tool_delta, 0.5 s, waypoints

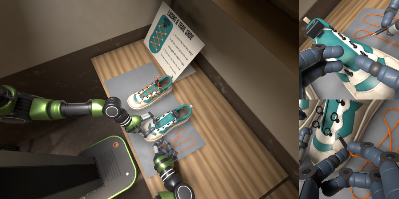R 66 712 85, 5 63 78, 89 33 -33, 0, tips 0 -8 145, 12 6 145, -12 -21 97. L 33 686 166, 92 40 3, -23 59 -77, 14, tips 0 16 129, 12 -15 130, -12 -15 130. Base. Camera 800, 0 91 41, 100 0 0

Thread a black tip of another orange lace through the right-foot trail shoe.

R496497512505504477500t500500500i500498499m500500501 L485497495484457506501t500500500i500500500m500500500 B500500500
